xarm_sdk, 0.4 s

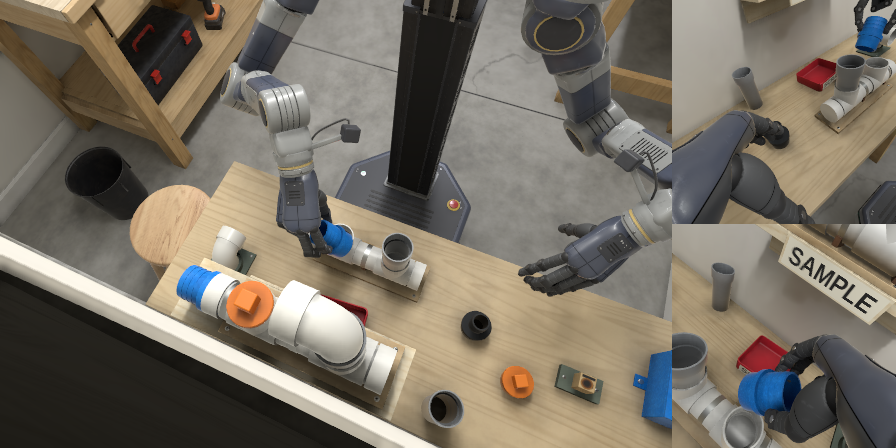R 467 -26 176, -2 26 -97, 96 28 5, 40, tips 15 20 124, 24 75 125, 5 74 125, -10 42 56, -22 41 51. L 341 346 163, -14 -40 -91, -94 33 0, 96, tips 15 12 123, 21 -106 124, 4 -106 125, -13 -107 122, -28 -104 102. Base. Camera 711 156 884, -35 -22 -91, -41 91 -6
right.set_servo_cartesian([466.8, -26.1, 176.3, 176.8, -14.5, 107.0])
right.set_gripper_position(350)
right.move_thumb(15.1, 20.1, 124.3)
right.move_index(24.5, 74.8, 125.4)
right.move_middle(5.4, 74.5, 124.9)
right.move_ring(-9.9, 41.8, 56.3)
right.move_little(-21.6, 41.5, 51.4)
left.set_servo_cartesian([341.0, 345.6, 163.1, -180.0, -25.2, -109.5])
left.set_gripper_position(850)
left.move_thumb(15.0, 12.0, 123.1)
left.move_index(21.1, -105.6, 124.2)
left.move_middle(4.0, -106.2, 125.3)
left.move_ring(-12.6, -106.9, 121.5)
left.move_little(-28.1, -104.4, 102.2)
base.move(0.0, 0.0, 0.0)

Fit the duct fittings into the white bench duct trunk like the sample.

right.set_servo_cartesian([425.2, -116.9, 158.0, 178.1, -35.1, 98.5])
right.set_gripper_position(217)
right.move_thumb(18.5, 58.1, 111.1)
right.move_index(21.9, 53.6, 120.2)
right.move_middle(5.2, 55.2, 117.9)
right.move_ring(-10.4, 41.4, 56.8)
right.move_little(-21.2, 41.5, 51.4)
left.set_servo_cartesian([340.8, 345.1, 163.3, -179.9, -25.1, -109.6])
base.move(0.1, 0.1, 0.0)
